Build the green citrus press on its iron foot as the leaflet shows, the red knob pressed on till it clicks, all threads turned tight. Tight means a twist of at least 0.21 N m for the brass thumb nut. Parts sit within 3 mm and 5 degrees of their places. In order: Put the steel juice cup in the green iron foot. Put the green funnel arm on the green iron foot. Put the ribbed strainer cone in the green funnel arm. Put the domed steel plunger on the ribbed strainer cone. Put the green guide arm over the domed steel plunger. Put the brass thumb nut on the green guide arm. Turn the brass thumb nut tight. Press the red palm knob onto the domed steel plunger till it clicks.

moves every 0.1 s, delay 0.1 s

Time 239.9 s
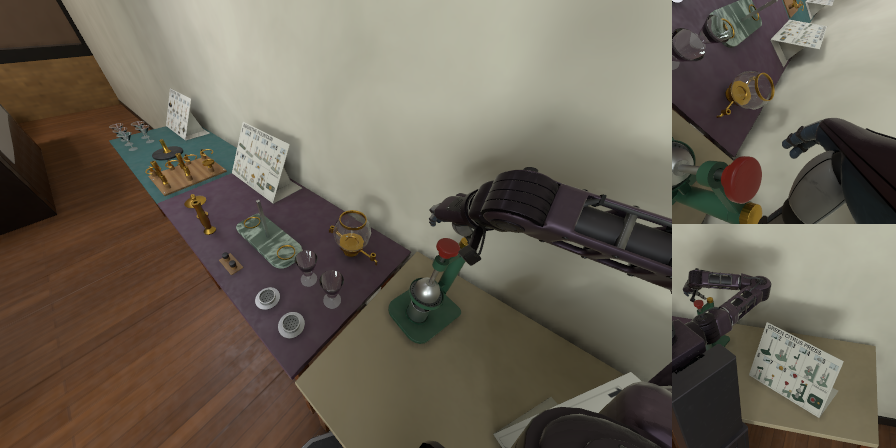C543 R564586335545587520448507585078t512495604i520586605m505584605r492534553l482533547e612554271 E486543

R498488500l500500501
R499489500l500500501e500497498
R499489500l500500501
R499486499l500500501e501497497
R499482499l500500501
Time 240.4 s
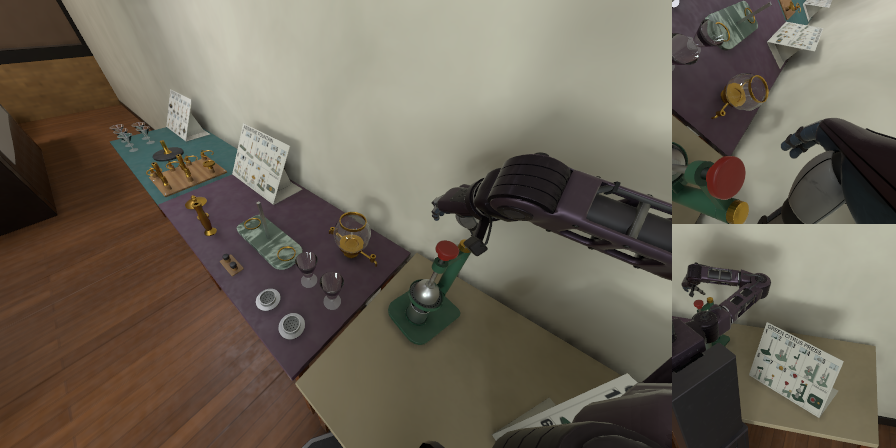C543 R564582335545587520447507585077t512495604i520584605m505584605r492534555l482533549e612553272 E486543

R499477500
R498480500e499482500
R498492500e498491496
R499497500e498499495
Re498499496
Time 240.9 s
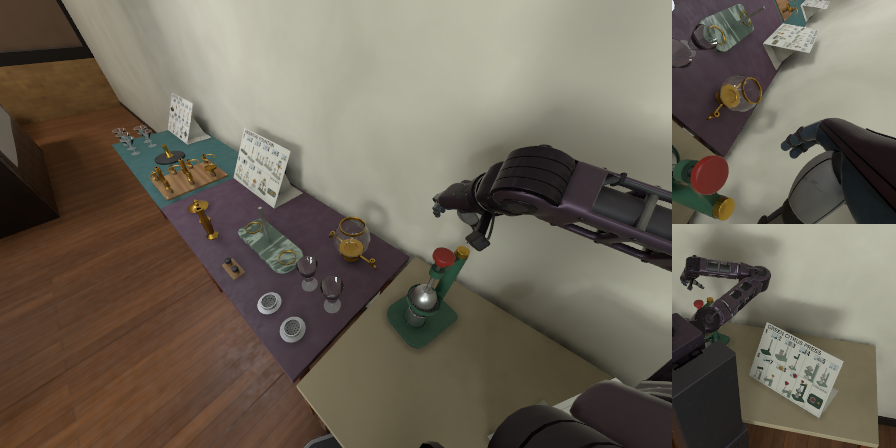C543 R564579335545587520447507585077t512495604i520584605m505584605r492534555l482533550e612550272 E486543

hold
hold
hold
hold
hold
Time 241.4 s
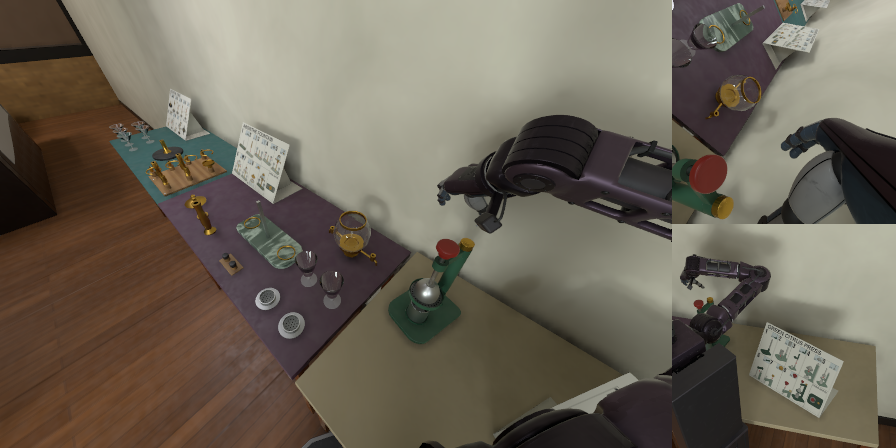C543 R564572335545587520448508585077t512495604i520584605m505584605r492534555l482533550e611543271 E486543

hold
hold
hold
hold
hold
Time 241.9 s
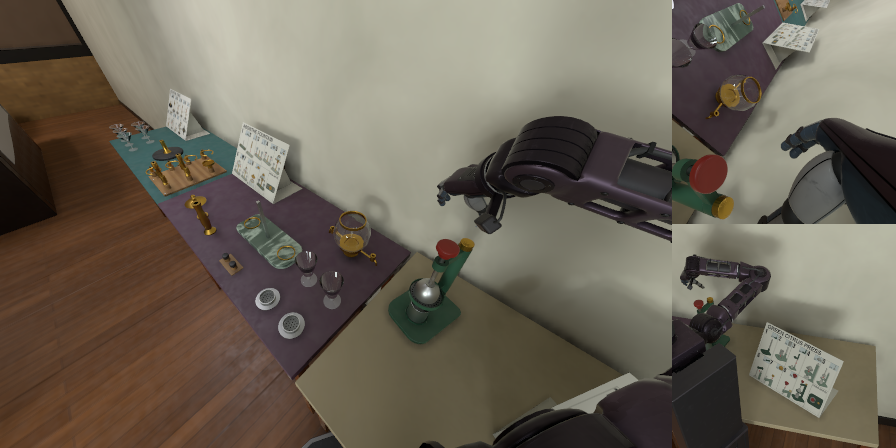C543 R564572335545587520448508585077t512495604i520584605m505584605r492534555l482533550e611543271 E486543

hold
hold
hold
hold
hold
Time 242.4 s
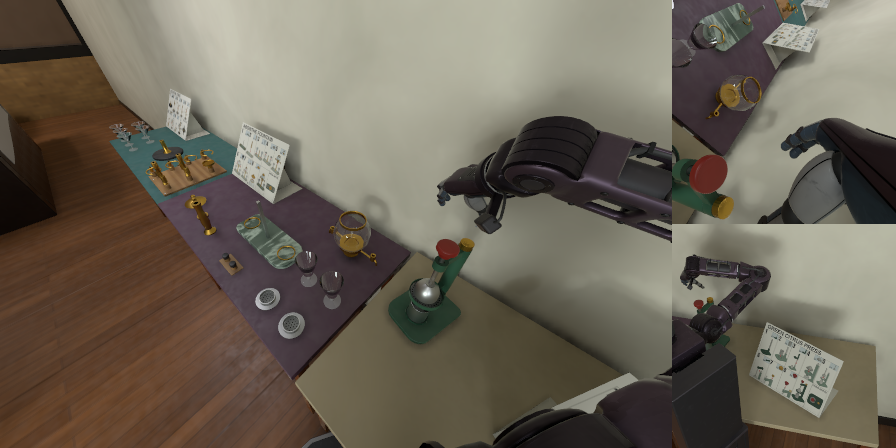C543 R564572335545587520448508585077t512495604i520584605m505584605r492534555l482533550e611543271 E486543

done
